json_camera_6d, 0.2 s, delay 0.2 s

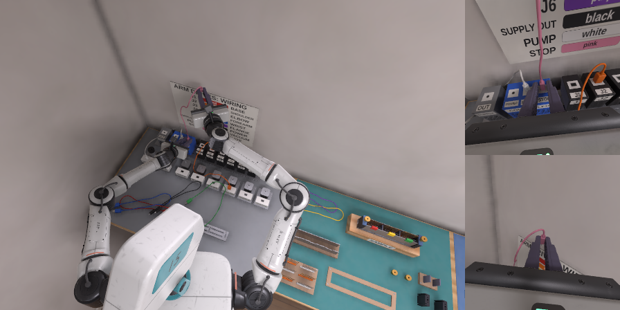R -119 -244 1005, -29 -75 60, 96 -23 17, 11. L -241 -80 1391, 29 -39 87, 93 32 -17, 21. Base. Camera 1274, 3 -51 -86
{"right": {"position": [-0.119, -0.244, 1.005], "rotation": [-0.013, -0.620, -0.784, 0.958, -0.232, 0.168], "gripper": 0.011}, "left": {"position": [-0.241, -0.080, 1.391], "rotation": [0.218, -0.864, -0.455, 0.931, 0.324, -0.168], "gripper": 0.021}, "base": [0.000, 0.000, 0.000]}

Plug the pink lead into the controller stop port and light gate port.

{"right": {"position": [-0.119, -0.244, 1.006], "rotation": [-0.013, -0.621, -0.784, 0.958, -0.232, 0.168], "gripper": 0.000}, "left": {"position": [-0.245, -0.079, 1.376], "rotation": [0.218, -0.864, -0.453, 0.931, 0.323, -0.168], "gripper": 0.026}, "base": [0.000, 0.000, 0.000]}
